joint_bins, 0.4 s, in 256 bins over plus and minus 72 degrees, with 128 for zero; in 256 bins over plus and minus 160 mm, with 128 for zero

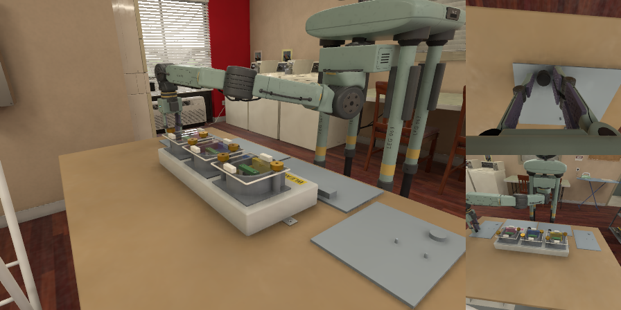R joints 20 103 93 62 77 93 8, 625 -505 25, 0 0 -100, -100 0 0, 34. Torso joints 589. Base. Camera 1073 500 309, -56 -75 -34, -79 61 -3

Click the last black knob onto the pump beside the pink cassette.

128 128 128 128 128 128 128 34 128 128 128 128
